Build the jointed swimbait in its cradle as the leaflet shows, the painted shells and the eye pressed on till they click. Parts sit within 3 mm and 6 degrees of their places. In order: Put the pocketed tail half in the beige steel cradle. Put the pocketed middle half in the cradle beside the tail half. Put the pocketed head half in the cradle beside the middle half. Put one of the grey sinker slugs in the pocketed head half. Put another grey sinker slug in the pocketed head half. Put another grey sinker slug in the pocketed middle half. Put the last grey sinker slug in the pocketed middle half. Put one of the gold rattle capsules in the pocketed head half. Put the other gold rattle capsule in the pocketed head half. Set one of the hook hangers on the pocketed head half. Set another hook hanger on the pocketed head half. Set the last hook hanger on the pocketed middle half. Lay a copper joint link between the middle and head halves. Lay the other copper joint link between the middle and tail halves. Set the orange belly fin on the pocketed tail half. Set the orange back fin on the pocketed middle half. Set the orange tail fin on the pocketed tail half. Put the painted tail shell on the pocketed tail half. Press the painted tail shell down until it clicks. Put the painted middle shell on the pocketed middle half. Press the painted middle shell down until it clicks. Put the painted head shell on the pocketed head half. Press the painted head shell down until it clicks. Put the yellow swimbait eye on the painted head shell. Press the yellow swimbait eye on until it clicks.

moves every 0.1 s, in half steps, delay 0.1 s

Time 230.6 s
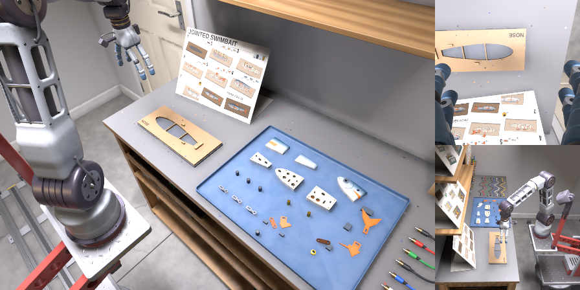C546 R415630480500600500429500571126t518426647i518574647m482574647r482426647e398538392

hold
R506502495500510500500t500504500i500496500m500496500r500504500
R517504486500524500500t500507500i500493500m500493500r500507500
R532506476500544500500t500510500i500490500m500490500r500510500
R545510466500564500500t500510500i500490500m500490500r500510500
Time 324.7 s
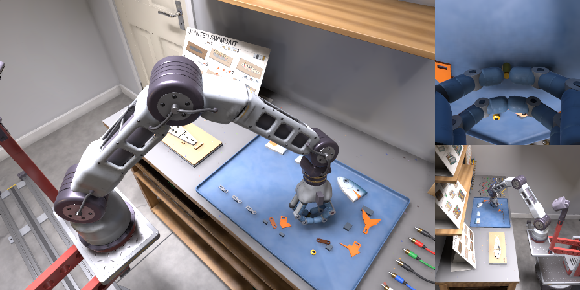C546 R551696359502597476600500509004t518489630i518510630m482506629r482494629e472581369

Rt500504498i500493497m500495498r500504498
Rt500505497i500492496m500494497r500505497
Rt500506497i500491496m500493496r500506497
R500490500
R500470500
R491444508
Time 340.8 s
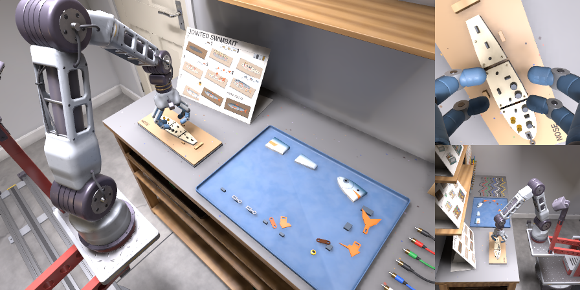C546 R444680455503599490406500465041t518471631i518529631m482529631r482471631e411555399

R579502400508544500500
R579502400508544500500
R579502400510544499500
R579502400509544497500
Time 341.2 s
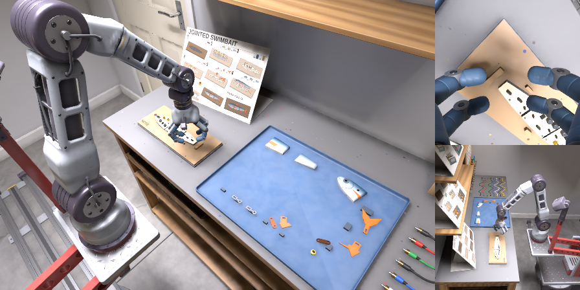C546 R461681434499600497400499498041t518471631i518529631m482529631r482471631e415552386

R579502400509544497500
R579504400507546496500
R579504400509546495500
R577504401509544495500
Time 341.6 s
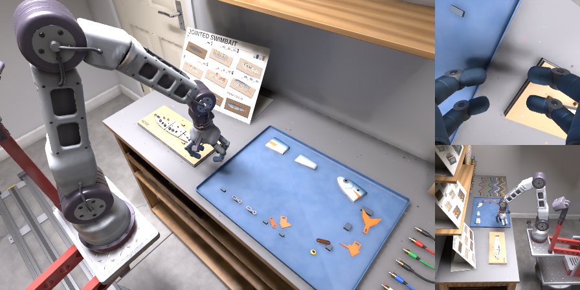C546 R478681412501600504405499532041t518471631i518529631m482529631r482471631e419552378

R577502404506544495500
R574506407505542493500
R562520423505534493500
R546536444503526494500
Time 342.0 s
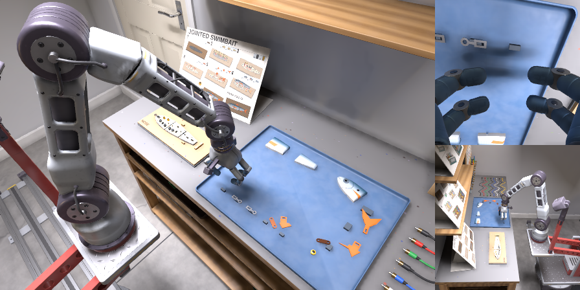C546 R494682391506599510421499561041t518471631i518529631m482529631r482471631e425553371

R527542470500514497500
R512538489
R501524499499502499500
hold
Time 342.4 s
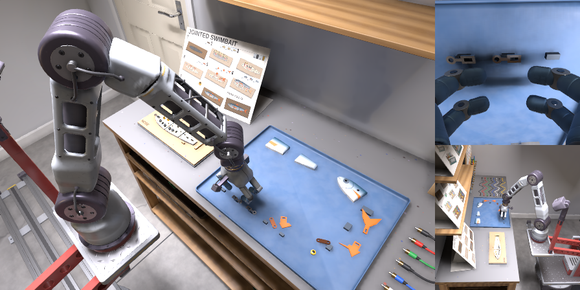C546 R500689383509599510429500570041t518471631i518529631m482529631r482471631e434556369

hold
hold
R500514500
R500530500501500501500
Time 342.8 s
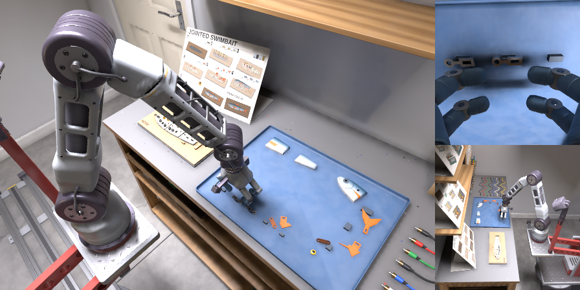C546 R501691383510599510429500571041t518471631i518529631m482529631r482471631e435556370

R500532500
R499524499
R499514499
hold
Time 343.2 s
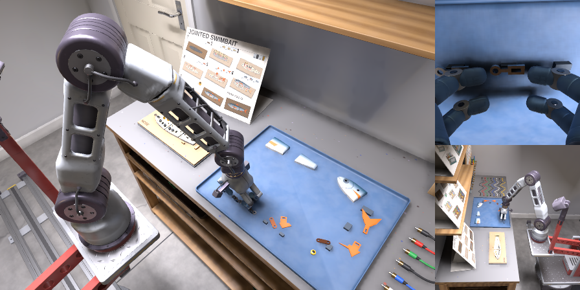C546 R501696383510599510429499571041t518471631i518529631m482529631r482471631e440558370

hold
Rt500502500i500498500m500498500r500502500
Rt500505500i500495500m500495500r500505500
Rm500495500r500508500
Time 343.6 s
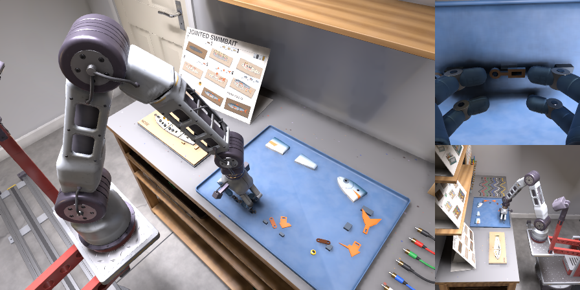C546 R500698383510599510429500571041t518472631i518528631m482529631r482471631e440558370

Ri500495500m500495500r500505500
Rt500497500i500498500m500495500r500505500
Rt500497500i500501500m500495500r500504500
Rt500500499i500497499m500498499r500502499
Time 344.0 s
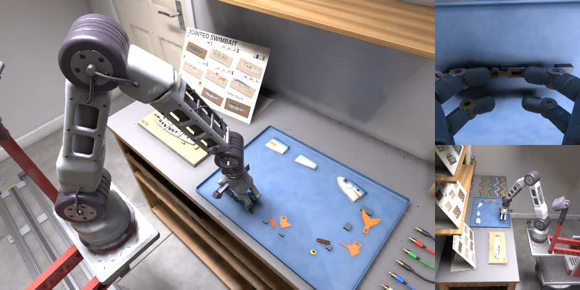C546 R500698383510599510429500571033t518475631i518524631m482523631r482478630e440558370

Rt500504499i500494498m500496498r500504498
Rt500505499r500504498
Ri500495499m500497499
Ri500495499r500502500
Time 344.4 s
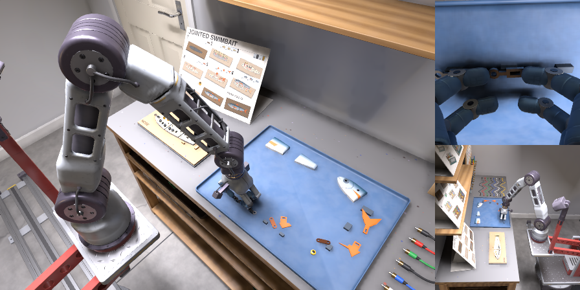C546 R500697383510599510429500571031t518475630i518522630m482519629r482482629e440558370

hold
hold
hold
R499482501
R495458507500502500500
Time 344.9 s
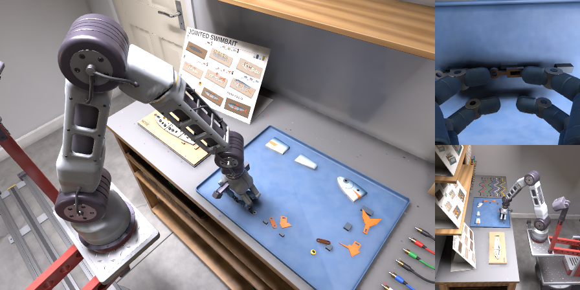C546 R500697383509599510429499571031t518475631i518522631m482517629r482484629e440558370

R481438523500512500500
R461436547500524500500
R439458573500536500500
R425484589500546500500
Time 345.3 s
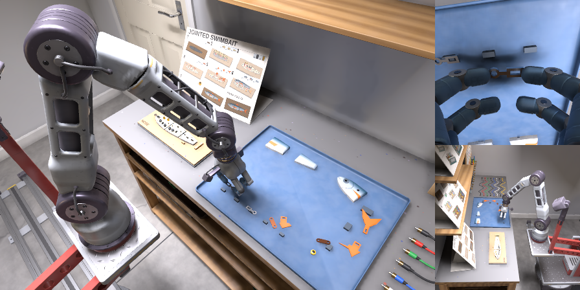C546 R496686388511599509436500577031t518475631i518522631m482517629r482484629e428553371

R416498597500552500500
R416498600501552501500
R417498599501552501500
R417498599501552501500
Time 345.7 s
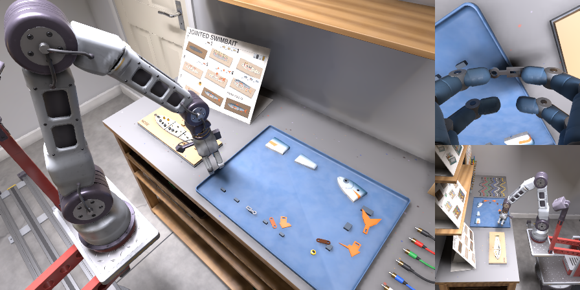C546 R477684411514599504472500596031t518475631i518522631m482517629r482484629e416551376

R416500600501552501500
R416500600501552501500
R417498599501552501500
R418498600501552501500
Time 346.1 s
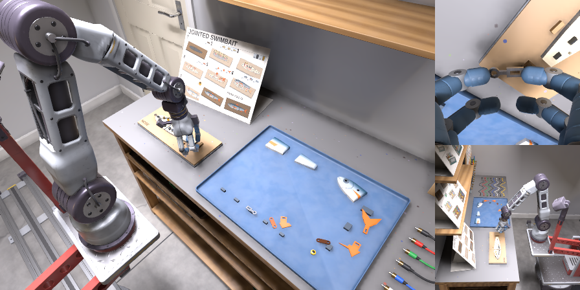C546 R459683432515599498510500600031t518475631i518522631m482517629r482484629e411551383

R417500602501552501500
R416500600501552501500
R419500597501552501500
R421500595501550501500
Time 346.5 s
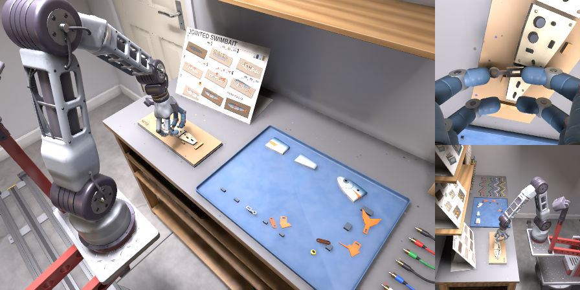C546 R441683453513599493547500588031t518475631i518522631m482517629r482484629e408553394

R433512581501544501500
R448524565501534501500
R470534539501520501500
R485536516
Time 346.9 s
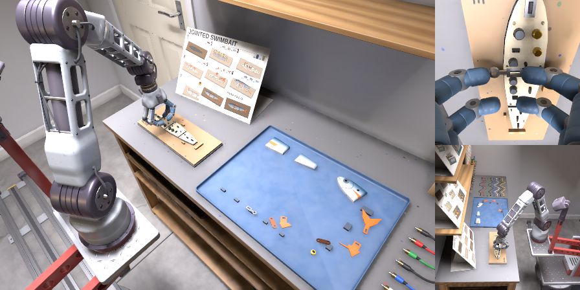C546 R428686469511599490570500572031t518475631i518522631m482517629r482484629e405558408

R496524504501502501500
hold
R501500499501500501500
hold
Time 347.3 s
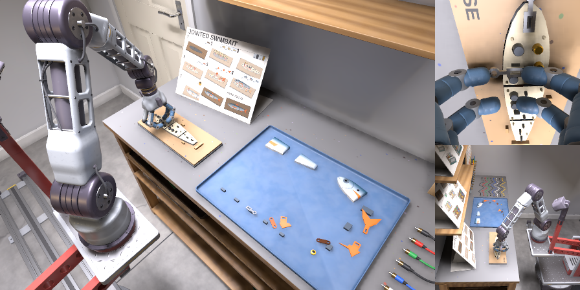C546 R427690470510599490571500570031t518475631i518522631m482517629r482484629e406560412

hold
R501502501501498501500
R503506503
R503508503501498501500
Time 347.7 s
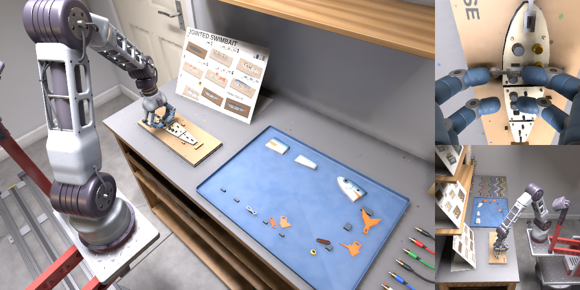C546 R427690470509599491571500571031t518475631i518522631m482517629r482484629e406560412

R501508501
R500508500
R500508500
R500506500
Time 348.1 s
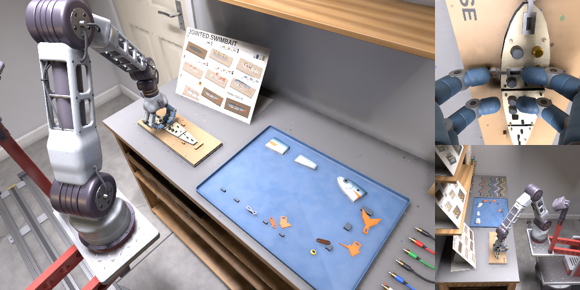C546 R427692470509599491570500571031t518475631i518522631m482517629r482484629e406561413

R500506500
hold
hold
Rt500503499i500497499
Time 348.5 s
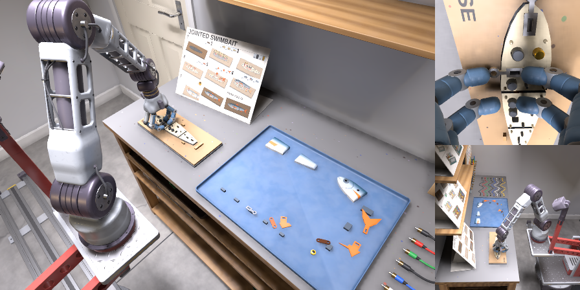C546 R427693470509599492570500571031t518475631i518522630m482517629r482484629e406561414

R500500500t500501500i500499500
R500498500t500499500i500501500
R500496500m500501500r500499500
R500490500t500498500i500502500m500502500r500498500
R500484500t500497500i500504500m500507501r500492501
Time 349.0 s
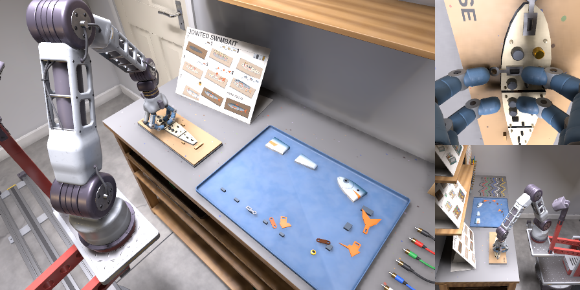C546 R427693470509599492570500571032t518474631i518522631m482517629r482484629e406561413

R501470499t500495500i500507500m500511501r500488501
R506458492499496501500t500497500i500505500
R525450468500486500500t500499500m500506501r500493501
R550454442499474499500
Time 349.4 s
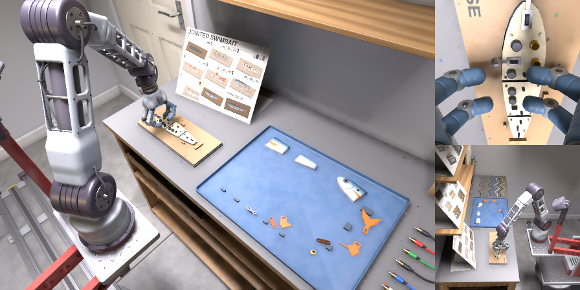C546 R428688470509599492570500571040t518471631i518527631m482525630r482475630e406558409

R568472420497464497500
R578492408497458497500m500501500
R581500403497456497500
R583502401497454497500
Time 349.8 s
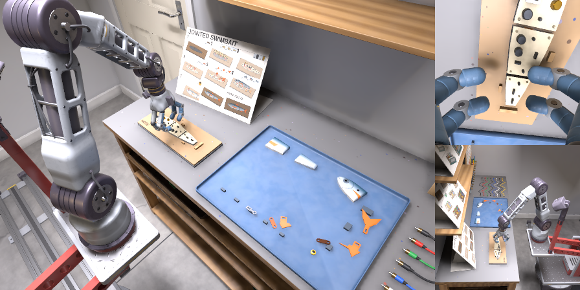C546 R439680457511599493553500585042t518470631i518529631m482528630r482471631e407553395

R583504401497454497500
R584502400499456496500
R584502400499456496500
R583502401499454496500
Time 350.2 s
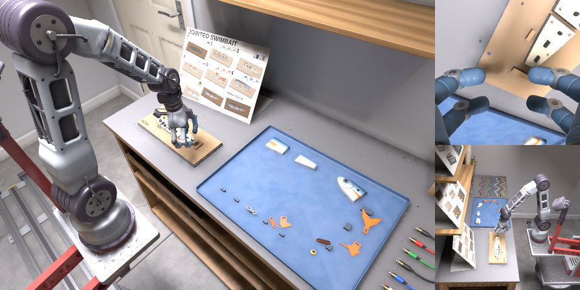C546 R457681436515599497522500598042t518470631i518529631m482529630r482471631e409551383

R583502401499454496500
R584502403499456496500
R586502401499456496500
R584502400499456496500
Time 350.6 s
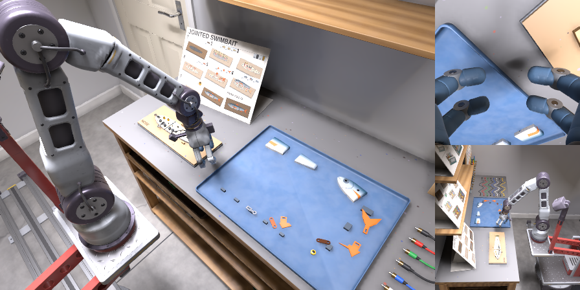C546 R475681414517599503489499599042t518470631i518529631m482529630r482471631e412550375

R583502401500456497500
R581504405500456497500
R581504405502456496500
R580504407502458496500
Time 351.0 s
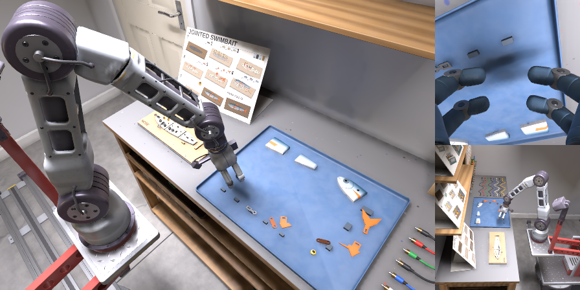C546 R495681391517598510453499588042t518470631i518529631m482529630r482471631e421551370

R568518420500464497500
R552536441500472497500
R531542466500484497500
R513540485499494499500
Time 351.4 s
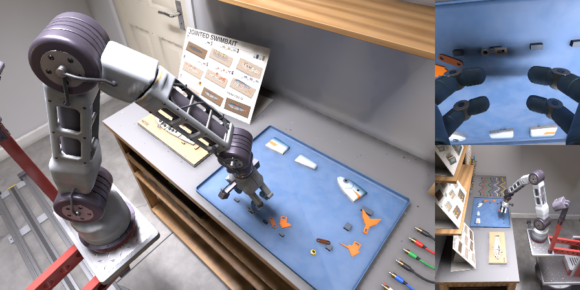C546 R508684376515598515433499574042t518470631i518529631m482529630r482471631e434556364

R503524497
R500510500
hold
hold
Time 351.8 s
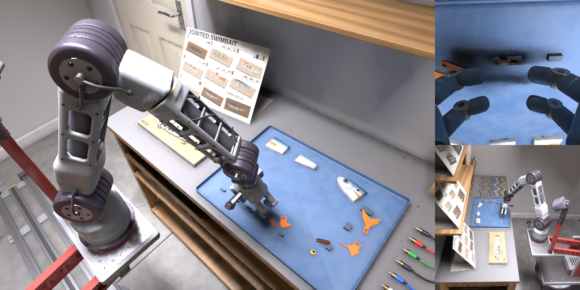C546 R511691372515598516429500571042t518470631i518529631m482529630r482471631e440558364

R501514501
R501528501500500497500
R501532501
R500524500
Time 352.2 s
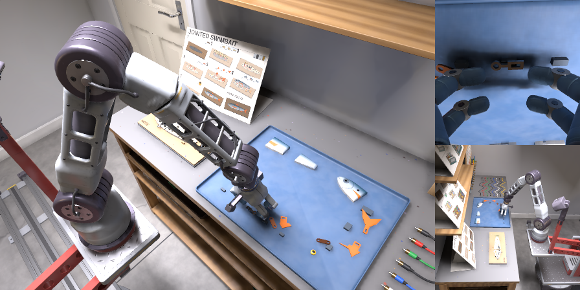C546 R511695372516597516429501571042t518470631i518529631m482529630r482471631e442559364

R499514501
hold
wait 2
Rt500504500i500496500m500497500r500503500
Rt500506500i500495500m500493500r500507500
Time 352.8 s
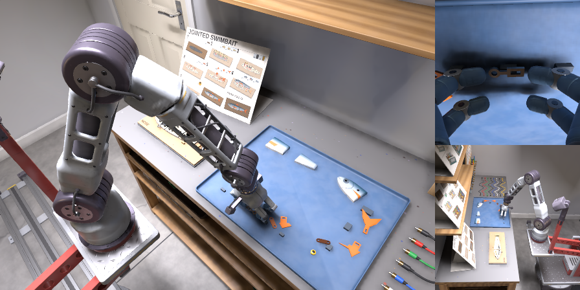C546 R511697373516597515429501571042t518470631i518529631m482529630r482471631e444560364

Ri500495500m500490500
Ri500495500m500495500r500505500
Rt500497500i500499500m500495500r500505500
Rt500499499i500497499m500499499r500502499
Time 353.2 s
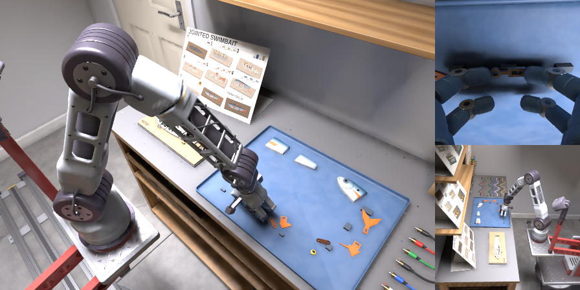C546 R511697373516597515429501571033t518475631i518525631m482522630r482477631e444560364

Rt500501498i500496498m500497498r500503498
Rt500504498i500494498m500496498r500504498
Rt500504499
Ri500495499m500497500r500503500
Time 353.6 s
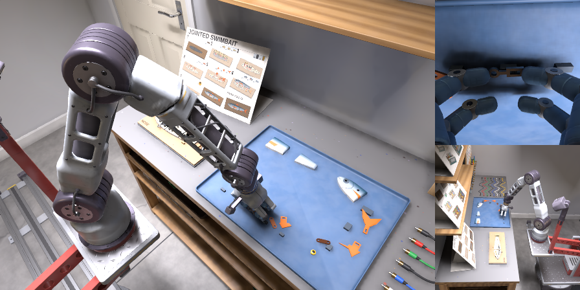C546 R511697373516597515429501571032t518475630i518522630m482518629r482481629e444560364

hold
R500502500
hold
R500492500
R500472500
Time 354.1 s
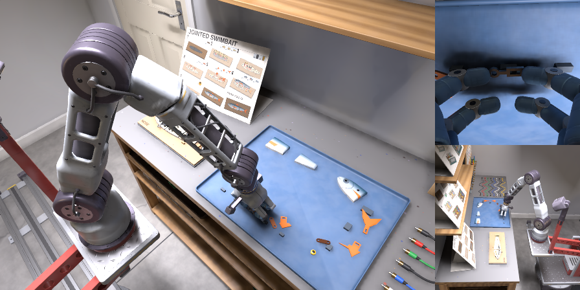C546 R511697373516597515429501571031t518475630i518522630m482516629r482484629e444560364

R491450511500506500500
R476436530500516500500
R457444554500528500500
R438470574500540500500
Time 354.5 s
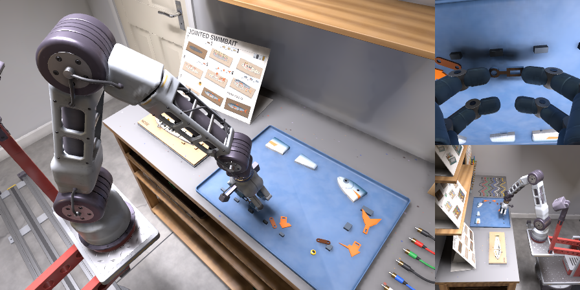C546 R508686377518597514435501576031t518475630i518522631m482516629r482484629e435556365

R430492584501546501500
R432498582501546501500
R435498577500544500500
R436498575500542500500
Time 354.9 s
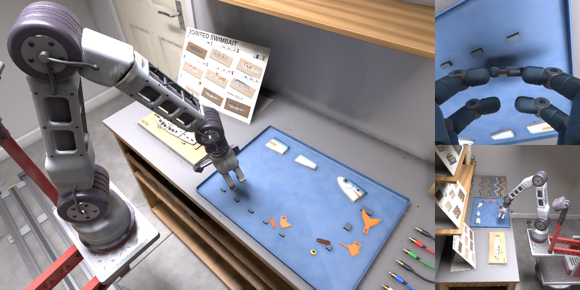C546 R495684392521597509460501592031t518475630i518522631m482516629r482484629e421552371

R438498577501542501500
R436498578501544501500
R432498582501548501500
R429498588503550500500
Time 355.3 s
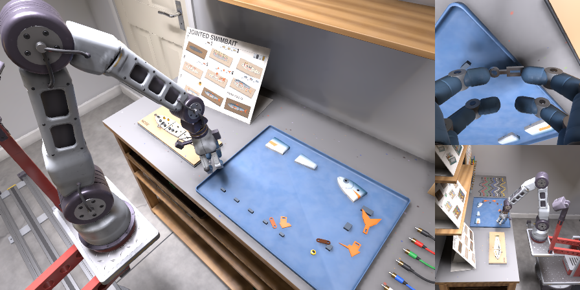C546 R479683411523597500494501600031t518475630i518522631m482516629r482484629e414550376

R426498593503552500500
R423498596501552501500
R423500596501554501500
R421500595503554503500
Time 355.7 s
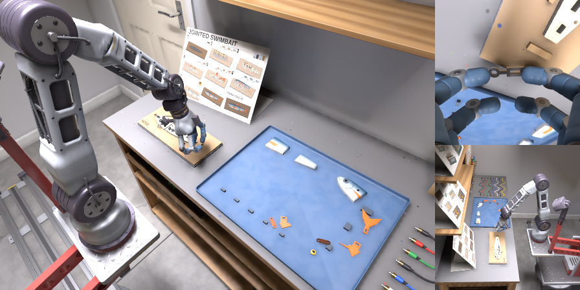C546 R463682430522597492531501595031t518475630i518522631m482516629r482484629e411551384

R423498593503552503500
R429502588501548501500
R442516573501542501500
R457528554501532501500
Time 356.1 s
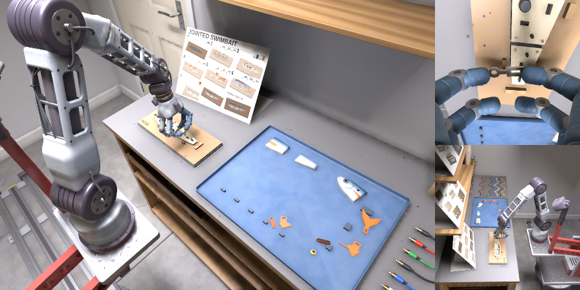C546 R447683449518597485563500578031t518475630i518522631m482516629r482484629e409554396

R476536530501518501500
R490532512t500503499m500501500r500499500
R499518501
R500506500501500501500t500502499
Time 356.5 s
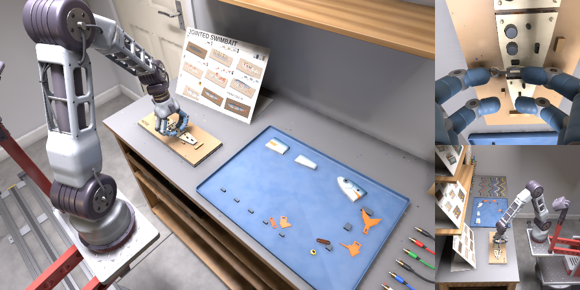C546 R442689455516597484572500570031t518475631i518522631m482516629r482484629e410558406

hold
hold
R500502500503500503500t500503499
R501506501504500504500
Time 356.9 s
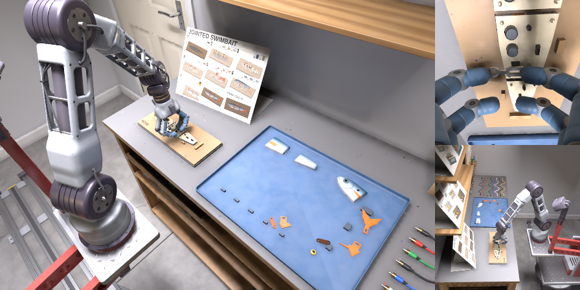C546 R443690455516598484572500570031t518475631i518522631m482516629r482483629e410558406

R501508501
R500510500
R500508500
R500506500
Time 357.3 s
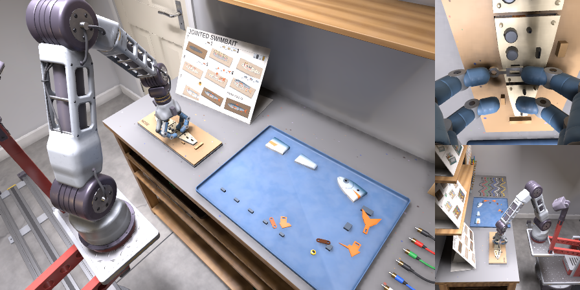C546 R443692455514598486572500570031t518475631i518522631m482516629r482483629e411558407

R500506500
R500506500
R500506500
R500506500
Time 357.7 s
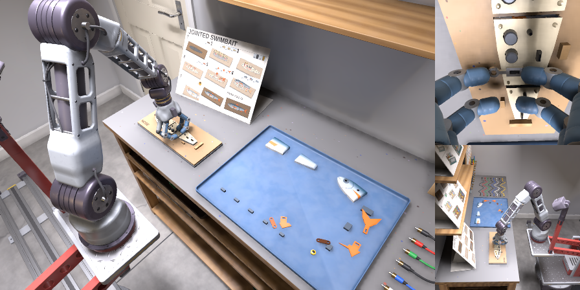C546 R443693455514598486572500570031t518475631i518522631m482516629r482483629e412559407

hold
R500502500
hold
hold
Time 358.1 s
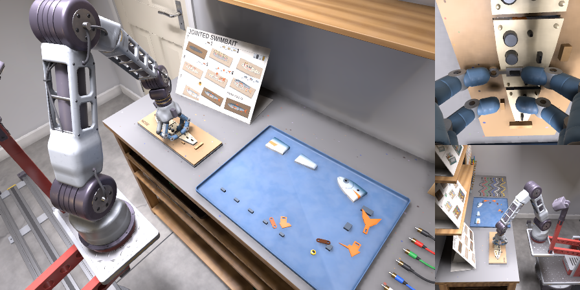C546 R443693455514598486572500570031t518475631i518522630m482516629r482483629e412559408

R500500500t500502499i500497499
R500498500t500501500i500499500
Rt500499500i500501500
R500496500m500501500r500499500
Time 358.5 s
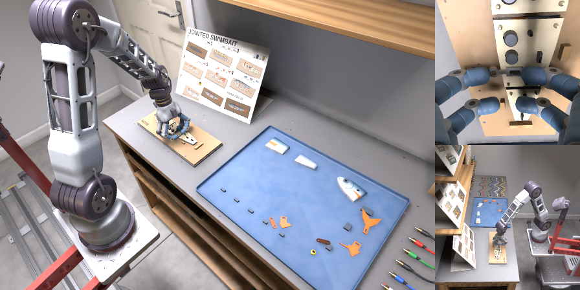C546 R443693455514598486572500570031t518475631i518522631m482516629r482483629e412559408

R500490500t500498500i500502500m500502500r500498500
R500482500t500497500i500504500m500508501r500493501
R500470500i500505500m500510501r500491501
R500462500t500499500m500508501r500492501
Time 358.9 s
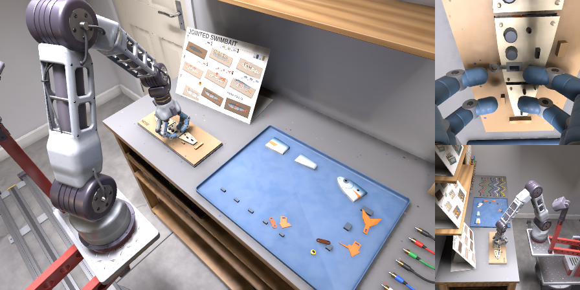C546 R443691455514598486572500570035t518473631i518524631m482519629r482481629e411558406

R500474500i500502500m500505501r500495501
R500492500t500501500
hold
hold
R506484495t500504500i500498500m500498500r500502500
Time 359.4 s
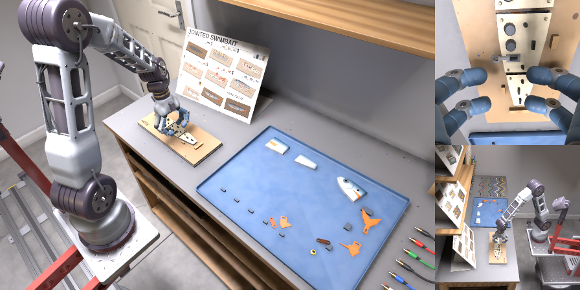C546 R443686455514598486572500570039t518472631i518527631m482527630r482473630e410556403

R515468486499498501500t500506500i500495500m500495500r500505500
R537468463497496500500i500491500m500492500r500508500
R562480440494494500500i500495500m500495500r500505500
R579492424493494501500t500502500i500495500m500495500r500505500
